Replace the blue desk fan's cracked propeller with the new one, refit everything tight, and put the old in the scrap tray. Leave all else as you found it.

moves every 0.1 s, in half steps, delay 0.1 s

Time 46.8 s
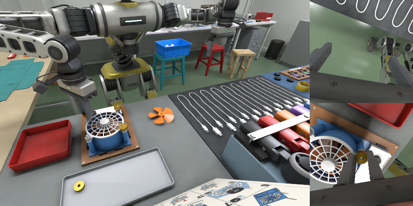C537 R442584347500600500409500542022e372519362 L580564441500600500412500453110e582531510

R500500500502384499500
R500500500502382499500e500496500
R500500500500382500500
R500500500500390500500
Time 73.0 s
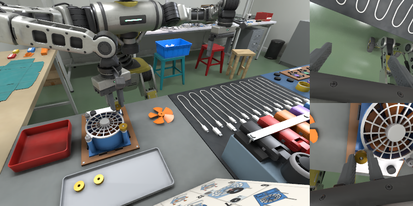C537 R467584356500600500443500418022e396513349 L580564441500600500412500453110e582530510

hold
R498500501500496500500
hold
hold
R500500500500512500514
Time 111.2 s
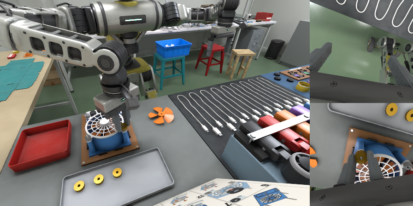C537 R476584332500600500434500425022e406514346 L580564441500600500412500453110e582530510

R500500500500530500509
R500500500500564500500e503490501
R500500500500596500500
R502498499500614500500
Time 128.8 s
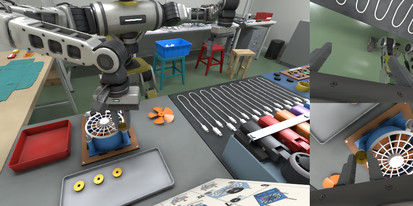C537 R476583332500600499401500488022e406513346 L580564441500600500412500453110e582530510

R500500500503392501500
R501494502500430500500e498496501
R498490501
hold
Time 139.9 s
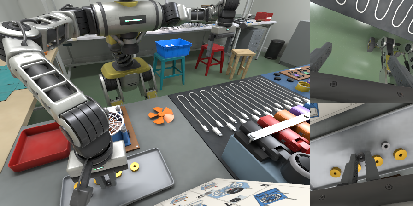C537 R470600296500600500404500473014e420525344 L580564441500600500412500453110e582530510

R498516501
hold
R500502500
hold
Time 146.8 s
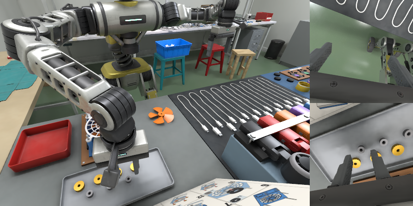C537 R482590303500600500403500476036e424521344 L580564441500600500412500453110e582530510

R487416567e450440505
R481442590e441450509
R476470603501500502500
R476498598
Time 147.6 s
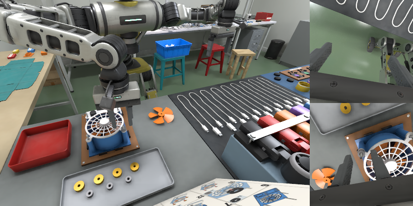C537 R476582332500600499403500475036e407511346 L580564441500600500412500453110e582530510

R500520500
hold
hold
R500500500500500500464
hold
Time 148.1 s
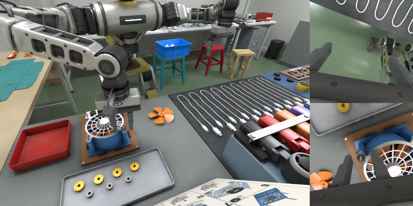C537 R476586332500600500403500476036e407514346 L580564441500600500412500453110e582530510

hold
hold
R500486500
R500460500
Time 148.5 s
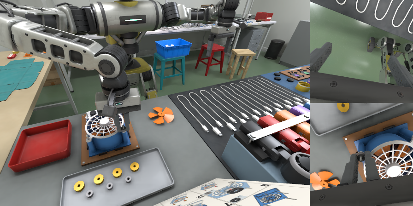C537 R476586332500600500403500476014e407514346 L580564441500600500412500453110e582530510

R509444487500502500500
R524446465
R543466439500502500500
R557492417500502500500
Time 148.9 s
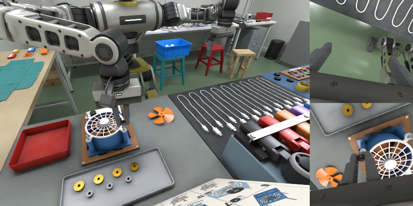C537 R478576329500600500403500476014e409510346 L580564441500600500412500453110e582530510

R562526413500504500500e593518493
R558558419
R544584436497502499500
R526602460497502499500
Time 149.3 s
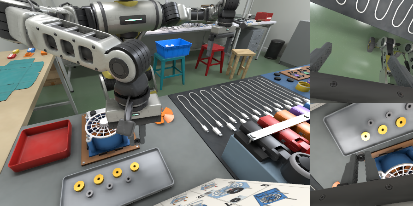C537 R490580311500600501402500478014e427514345 L580564441500600500412500453110e582530510

R512596479497502499500
R505574491
R501550497
R500530500
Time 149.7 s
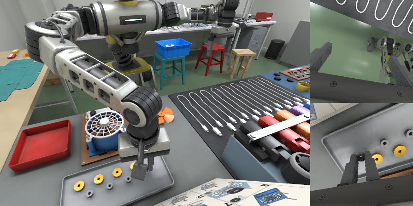C537 R494600305500600500402500480014e436527345 L580564441500600500412500453110e582530510

R500516500500500500500
hold
hold
hold
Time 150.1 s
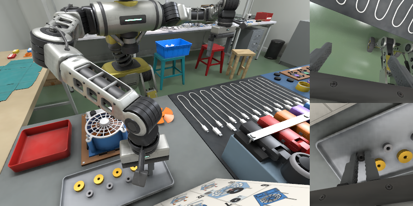C537 R494603305500600500402500480014e437528346 L580564441500600500412500453110e582530510

R500500500500500500524
hold
hold
hold
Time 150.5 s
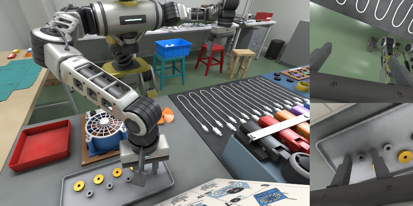C537 R494603305500600500402500480038e437528346 L580564441500600500412500453110e582530510

R500486500500508500500
R500464500500518500500
R493438508500542500500
R479418521500576500500
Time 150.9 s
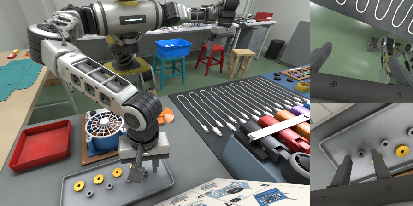C537 R494598306500600500401500489038e436526345 L580564441500600500412500453110e582530510

R460418538500598500500
R441436555501604502500e412440500
R429458567501606502500e408446506
R424472574501608502500
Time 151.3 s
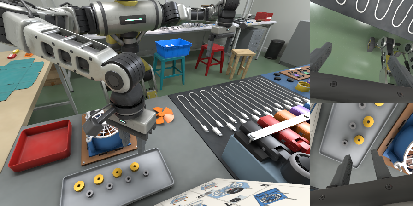C537 R484583315500600499417500556038e422514344 L580564441500600500412500453110e582530510

R423484577500608500500
R420494576500606500500
R425502571503606501500
R431510566503606501500e430496525
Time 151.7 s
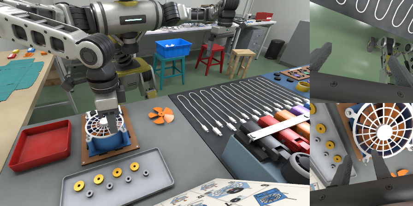C537 R468579331500600499481501598038e402508348 L580564441500600500412500453110e582530510

R450522549501590502500e454498519
R473534528500562500500
R491534509500536500500
hold
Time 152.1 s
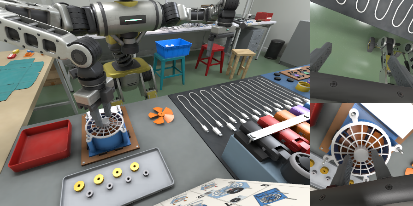C537 R459585340500600499537500593038e391508352 L580564441500600500412500453110e582530510

R500504500
hold
hold
R500500500500500500462
hold
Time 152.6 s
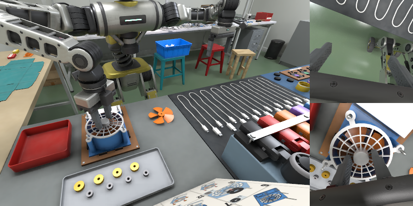C537 R459586340500600500540500591038e391509352 L580564441500600500412500453110e582530510

hold
hold
R500484500
R500456500
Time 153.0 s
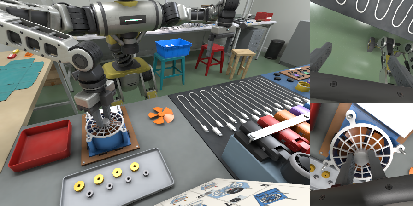C537 R459586340500600499541500591027e391509352 L580564441500600500412500453110e582530510

R494430492
R483416477
R465424452
R445446426503500501500
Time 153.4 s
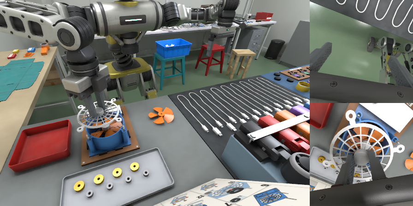C537 R455569334500600499541501591027e386505355 L580564441500600500412500453110e582530510

R429472407e473504514
R424490400e482508508
R424500400e490512502
R424510400e497512499
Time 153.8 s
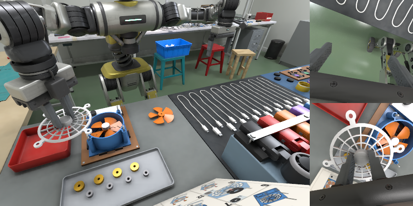C537 R441565317500600501541499591027e382506357 L580564441500600500412500453110e582530510

R426524400e509512491
R430538402e519516485
R436560412e526526480
R447584427e530536478
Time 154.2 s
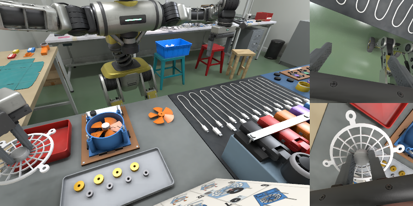C537 R426571296500600501541499591027e384509355 L580564441500600500412500453110e582530511

R464602448e530542478
R481614471e524542485
R493606490
R499582498
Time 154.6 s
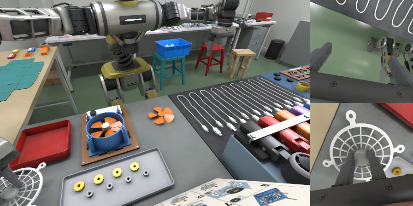C537 R419595287500600501541500591027e391520350 L580564441500600500412500453110e582530511

R502554499
R502532499
R502518499
hold
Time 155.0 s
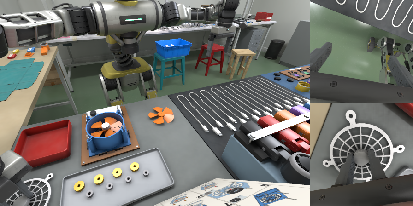C537 R419603287499600500541500591027e393523349 L580564441500600500412500453110e582530511

R501502502
hold
hold
R501502502502500499514
R500502500502500499509
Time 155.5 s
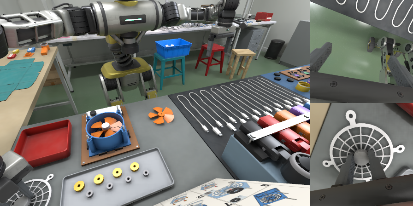C537 R419603287499600500541501591028e393523349 L580564441500600500412500453110e582530511

hold
hold
R501484502500508500500
R501458502500522500500
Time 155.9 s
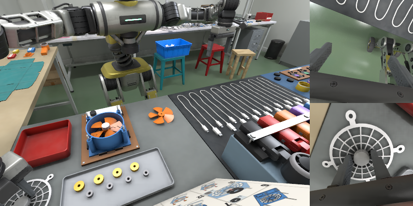C537 R419603287500600500541500591036e393524349 L580564441500600500412500453110e582530511

R508432514500542500500
R524416533498562501500
R540420554498576501500
R555436574500582500500
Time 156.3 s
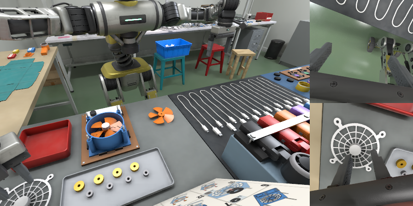C537 R422588292500600499570501571036e388517352 L580564441500600500412500453110e582530511

R565458587503584501500e480468518
R571474593503582501500e487486510
R572486597500582500500
R572494597500584500500
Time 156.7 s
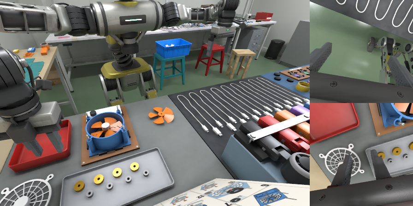C537 R437579310500600499598500518036e383511356 L580564441500600500412500453110e582530510

R574498596500584500500
R575504598502582499500
R567516590502582499500
R556530576502582499500e540490482
